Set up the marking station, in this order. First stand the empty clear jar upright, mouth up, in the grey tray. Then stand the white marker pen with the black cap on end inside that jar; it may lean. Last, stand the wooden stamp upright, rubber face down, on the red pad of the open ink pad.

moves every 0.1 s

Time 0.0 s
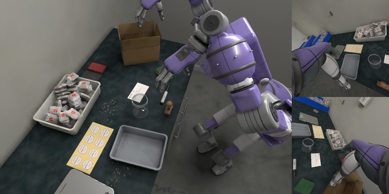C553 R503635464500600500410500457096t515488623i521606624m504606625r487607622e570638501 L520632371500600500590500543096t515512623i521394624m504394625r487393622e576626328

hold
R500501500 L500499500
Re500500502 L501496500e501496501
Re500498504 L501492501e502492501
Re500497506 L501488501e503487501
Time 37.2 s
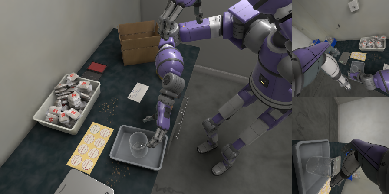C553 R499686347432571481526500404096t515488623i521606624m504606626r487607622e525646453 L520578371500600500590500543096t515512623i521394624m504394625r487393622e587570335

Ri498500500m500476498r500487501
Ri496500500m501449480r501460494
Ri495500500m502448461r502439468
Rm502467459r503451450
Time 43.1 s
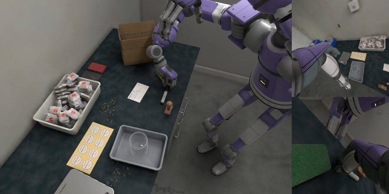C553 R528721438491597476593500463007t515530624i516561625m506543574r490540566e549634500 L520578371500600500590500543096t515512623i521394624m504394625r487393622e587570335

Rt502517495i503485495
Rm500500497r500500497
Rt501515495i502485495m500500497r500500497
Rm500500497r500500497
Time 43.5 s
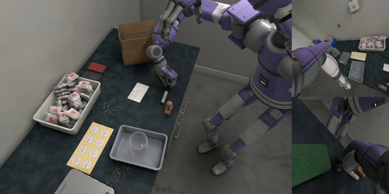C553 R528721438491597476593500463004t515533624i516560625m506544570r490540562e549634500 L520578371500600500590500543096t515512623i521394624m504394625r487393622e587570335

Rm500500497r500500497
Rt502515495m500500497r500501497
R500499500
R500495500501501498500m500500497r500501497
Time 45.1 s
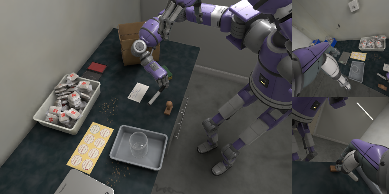C553 R519693415530593481554467422005t515533624i516560625m507545563r490543556e539635489 L520578371500600500590500543096t515512623i521394624m504394625r487393622e587570335

R486480468502514486500e486498481
R486481469503514486500
R486481470503513487500
R486482470503513487500e491508483
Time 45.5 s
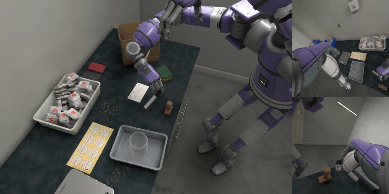C553 R513685402545587478530462412005t515533624i516560625m507545563r490543556e533634481 L520578371500600500590500543096t515512623i521394624m504394625r487393622e587570335

R486482469503514487500e493512484
R486482469503514487500e494513484
R486481469502514487500e495511484
R487482470502514487500e495511484
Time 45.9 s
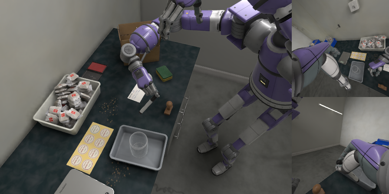C553 R508677389556578471505462407005t515533624i516560625m507545563r490543556e530639474 L520578371500600500590500543096t515512623i521394624m504394625r487393622e587570335

R486481469503514486500e496510484
R487482469503514486500e495511483
R487482470503514487500e496507485
R487481470503514487500
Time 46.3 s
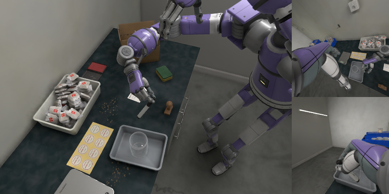C553 R503669376563568463479468407005t515533624i516560625m507545563r490543556e528643467 L520578371500600500590500543096t515512623i521394624m504394625r487393622e587571335

R486480469503514486500
R487482469503514486500e496501484
R487483470502514487500
R487484470502514487500
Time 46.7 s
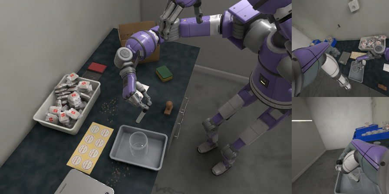C553 R497660363568556452456478413005t515533624i516560625m507545563r490543556e526643460 L520578371500600500590500543096t515512623i521394624m504394625r487393622e587570335

R487484470503514487500
R488487470503514486500
R488490470503514487500
R489498473503513488500
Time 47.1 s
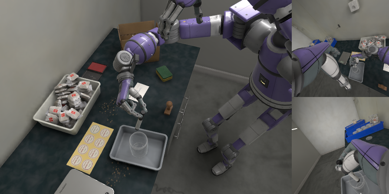C553 R492655350567545441437492422005t515533624i516560625m507545563r490543556e524640453 L520578371500600500590500543096t515512623i521394624m504394625r487393622e587570335

R490503476502512490500
R494511484502508493500
R496514492501504496500
R499510497
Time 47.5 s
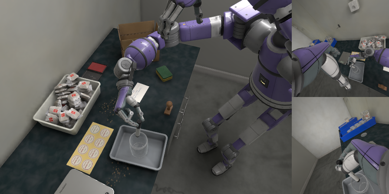C553 R489659344565540436430500429005t515533624i516560625m507545563r490543556e524641448 L520578371500600500590500543096t515512623i521394624m504394625r487393622e587570335

R500504499500501500500
hold
hold
R501505497
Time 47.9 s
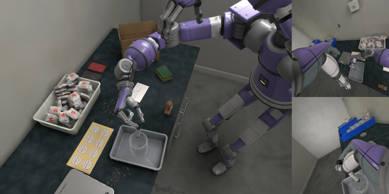C553 R489660343565541436429500429005t515533624i516560625m507545563r490543556e524642448 L520578371500600500590500543096t515512623i521394624m504394625r487393622e587570335

R502512495
R501523495e502509494
R499531499e503513493
R498537502e505518493
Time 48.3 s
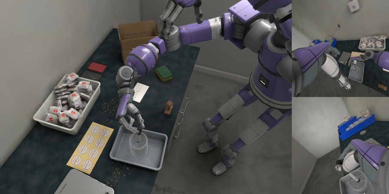C553 R489670342565541436429500429005t515533624i516560625m507545563r490543556e524645446 L520578371500600500590500543096t515512623i521394624m504394625r487393622e587570335

R497538504e506520492
R497538504e508523490
R496537505
R498531504
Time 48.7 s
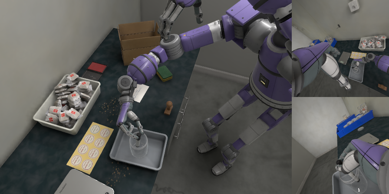C553 R488686344565541436430500429005t515533624i516560625m507545563r490543556e528654442 L520578371500600500590500543096t515512623i521394624m504394625r487393622e587570335

R498524503
R498517502
R499512501
hold
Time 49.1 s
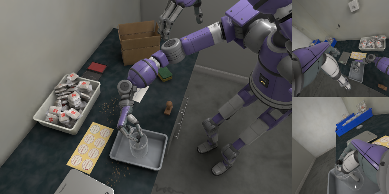C553 R488692345565540435429500429005t516533624i516560625m507545563r490543556e529658438 L520578371500600500590500543096t515512623i521394624m504394625r487393622e587570335

R500502501
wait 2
R500501500t501511497i502489496
Rt500504499i500496499
Rt500499500i500501500
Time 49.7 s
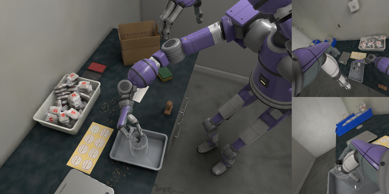C553 R488692345565540435429500429005t516532624i516560625m507545563r490543556e529658438 L520578371500600500590500543096t515512623i521394624m504394625r487393622e587570335

Rt500499500i500501500
Rt500499500i500502500
R500499500t500498500i500502500
R500492500t500494500i500507500m500500502r500499502
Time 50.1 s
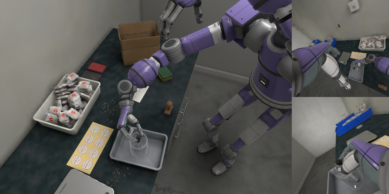C553 R488692345565541436429500429009t516530624i516563625m507545563r490543556e529658439 L520578371500600500590500543096t515512623i521394624m504394625r487393622e587570335

R500485500t499489500i499512500r500499505
R502481503500500502500t499487500i499514500m500499507r500497506
R505481508501499505500m500498508r500498506
R512486517503499509500m500499507r500499505
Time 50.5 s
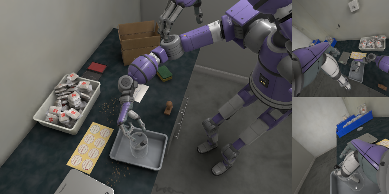C553 R489685346564543436430498429028t515517624i515577625m507543570r490540562e528655444 L520578371500600500590500543096t515512623i521394624m504394625r487393622e587570335

R518492526504499514500m500500504
R522499532505498517500r500500502e505488552
R524502534505498519500e507485550
R525503533505498519500e510485546
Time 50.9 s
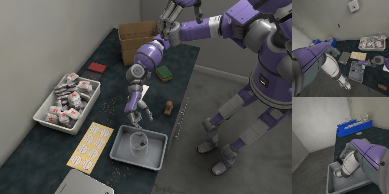C553 R496685359552561441432487427031t515515624i515578625m507543574r490540566e530650465 L520578371500600500590500543096t515512623i521394624m504394625r487393622e587570335

R525504533505498518500m500500501e513485543
R526505533505498518500e514484540
R526505533505497519500e516482538
R526506534505497519500
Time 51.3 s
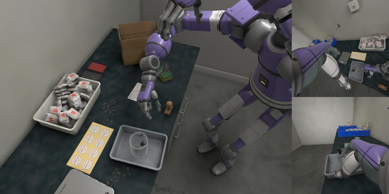C553 R507687373534578447439475424031t515515624i515578625m507543574r490540566e536643482 L520579371500600500590500543096t515512623i521394624m504394625r487393622e587570335

R525505533505498519500
R525506533506498518500
R526506533506498519500
R526507533505498519500
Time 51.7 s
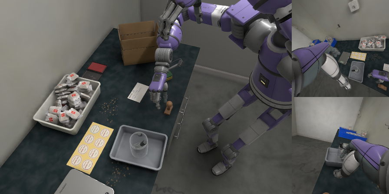C553 R516690387513588454449466421031t515515624i515578625m507543574r490540566e545636496 L520578371500600500590500543096t515512623i521394624m504394625r487393622e587570335

R526508532505498518500
R522509528505498516500
R519511524504498514500
R516512520504499512500
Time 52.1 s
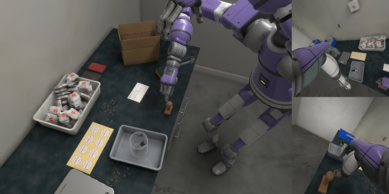C553 R525693399493591460460460417031t515515624i515578625m507543574r490540566e556633506 L520578371500600500590500543096t515512623i521394624m504394625r487393622e587570335

R512514515503499509500
R506512509501499506500
R503508505
hold
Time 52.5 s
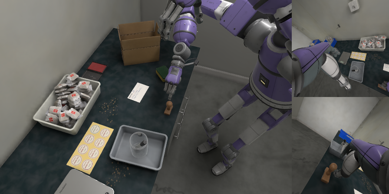C553 R528698404485591462465459416031t515515624i515578625m507543574r490540566e559632508 L520578371500600500590500543096t515512623i521394624m504394625r487393622e587570335

hold
R499506497
R498513495
R497519492
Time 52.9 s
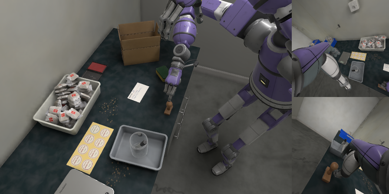C553 R528701403485591462465459416031t515515624i515578625m507543574r490540566e559634507 L521578371500600500590500543096t515512623i521394624m504394625r487393622e587570335

R496521492
R497519492
R498514494e499517495
R499508496
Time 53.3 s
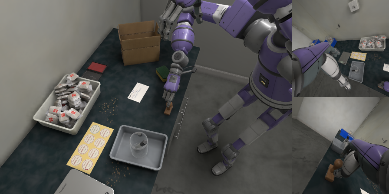C553 R526708400485591462465459416031t515515624i515578625m507543574r490540566e557642504 L520578371500600500590500543096t515512623i521394624m504394625r487393622e587570335

hold
hold
hold
Rt500505500i500495500
hold
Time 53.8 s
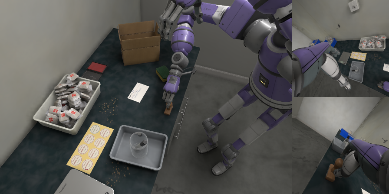C553 R526709399485591462465459416027t515517624i515576625m507543574r490540566e557643504 L520578371500600500590500543096t515512623i521394624m504394625r487393622e587570335

Ri500495500
Rt500504500i500495500
Ri500495500
Rt500503500i500495500
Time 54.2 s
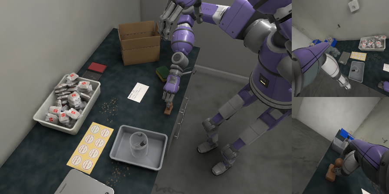C553 R526709399485591462465459416020t515522624i515570625m507543574r490540566e557643504 L520578371500600500590500543096t515512623i521394624m504394625r487393622e587570335

Rt500503500i500495500
Rt500503500i500495500
Rt500504500i501500500
Ri500501500
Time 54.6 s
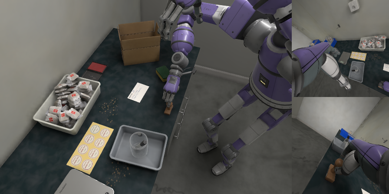C553 R526709399485591462465459416016t515525624i515568626m507543574r490540566e557643504 L520578371500600500590500543096t515512623i521394624m504394625r487393622e587570335

Ri501494499m500500499
Rt500507498i501487497m500500497r500500497
Rt500505499i501489498
Rt500507499m500500497r500500497
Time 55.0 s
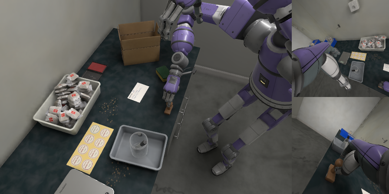C553 R526709399485591462465459416015t515525624i515566625m507543572r490540563e557643504 L520578371500600500590500543096t515512623i521394624m504394625r487393622e587570335

Rt501508498m500500497r500500497
Rt501509498i501491498m500500497
Rm500500497r500500497
Ri501490497m500500497r500501497
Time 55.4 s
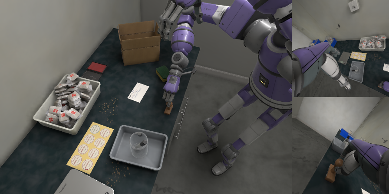C553 R526709399485591462465459416014t515525624i515566626m507543568r490540560e557643504 L520578371500600500590500543096t515512623i521394624m504394625r487393622e587570335

Rm500500497
R500497500501501500500t501510498i502489497m500500497r500501498
R500490500501504500500m500500497r500501498
R495485503500507500500m500501498
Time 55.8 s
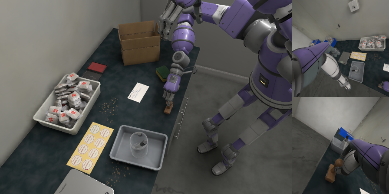C553 R526706400483592463461460417014t516525624i515565625m507544564r490542557e557642504 L520578371500600500590500543096t515512623i521394624m504394625r487393622e587570335

R489485509499510500500t501511498r500501499
R479487516500514500500i502488497m500501499r500501499
R470490523500518500500t501512497
R463493528500520500500i501488497
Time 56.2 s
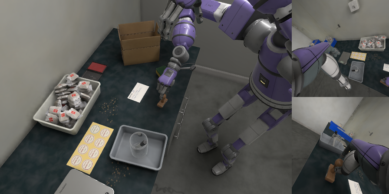C553 R516701407476591467445459427015t516525624i516565625m507545563r490543556e559637507 L520578371500600500590500543096t515512623i521394624m504394625r487393622e587570335

R460496530500520501500t501513497
R458497531500520501500i501487496
R458498531500520500500
R457498531500520500500t501514497i502486496
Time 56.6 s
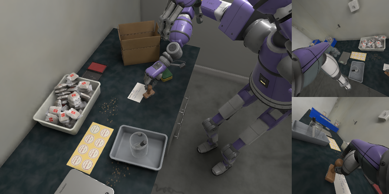C553 R499700421468591475426459446015t516525624i515565625m507545563r490543556e560634508 L520578371500600500590500543096t515512623i521394624m504394625r487393622e587570335

R457499531501520500500t501515496i502485496
R457499532501520500500t502517495i503484495
R457499532500520500500i503483495
R457499531500520501500
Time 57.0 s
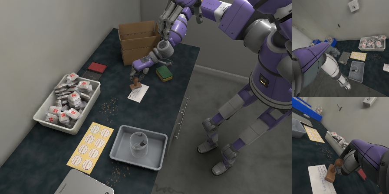C553 R480700434463592485414460469014t516525624i516565625m507545563r490543556e558635507 L520578371500600500590500543096t515512623i521394624m504394625r487393622e587570335

R457499531501520501500t501517496
R456499532501520500500e489511490
R457499532500520500500e488513488
R456498531500520501500e487516486
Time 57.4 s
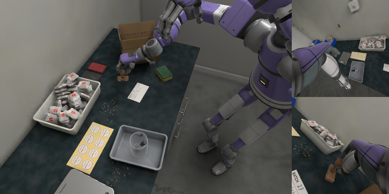C553 R462700448460592497409460495015t516525624i516565625m507545563r490543556e555640503 L520578371500600500590500543096t515512623i521394624m504394625r487393622e587570335

R457500531501520500500
R456499531501520500500
R456499531500520500500
R457498531500520501500
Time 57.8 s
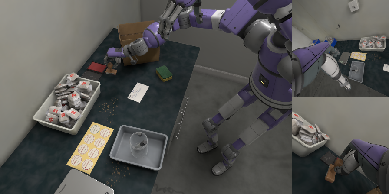C553 R444699462461592508411460521015t516525624i516565625m507545563r490543556e548648495 L520578371500600500590500543096t515512623i521394624m504394625r487393622e587570335

R456498532501520501500
R456499531501520501500
R459499528501518501500
R465499524501516501500
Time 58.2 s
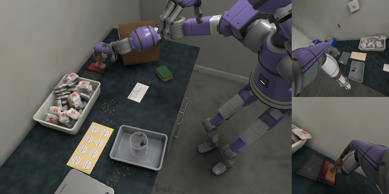C553 R427699475465592519419460544014t516525624i516565625m507545563r490543556e537654478 L520578371500600500590500543096t515512623i521394624m504394625r487393622e587570335

R475499518501511500500
R486499510501507500500
R494499504501503501500
R498500501
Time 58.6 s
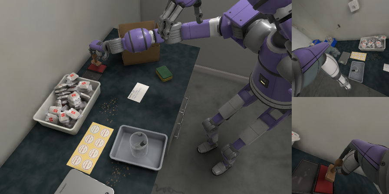C553 R422699479467592522424460551015t516525624i516565625m507545563r490543556e531652466 L520578371500600500590500543096t515512623i521394624m504394625r487393622e587570335

hold
hold
R499507499
R499514499
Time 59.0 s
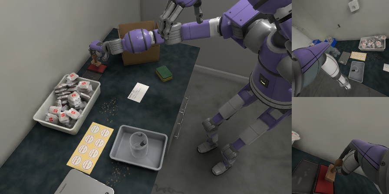C553 R421701479466591522424460551015t516525624i516565625m507545563r490543556e530652465 L520578371500600500590500543096t515512623i521394624m504394625r487393622e587570335

R499517499
R499513501
R500508500
hold
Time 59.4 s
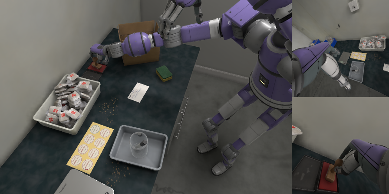C553 R421705479466591522424460551014t516525624i516565626m507545563r490543556e529653460 L520578371500600500590500543096t515512623i521394624m504394625r487393622e587570335

hold
hold
R500500500t501513497i501487497
Rt500504499i500496499
Rt500499500i501500500
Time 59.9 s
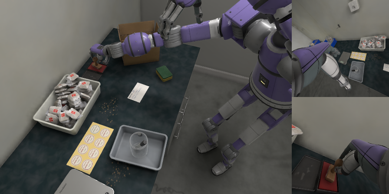C553 R421705479466591522424460551016t516525624i515566626m507545563r490543556e530653460 L520578371500600500590500543096t515512623i521394624m504394625r487393622e587570335

Rt500499500i501501500
Rt500498500i500501500
Rt500498500i500502500
R500499500t500495500i500507500m500500502r500499502
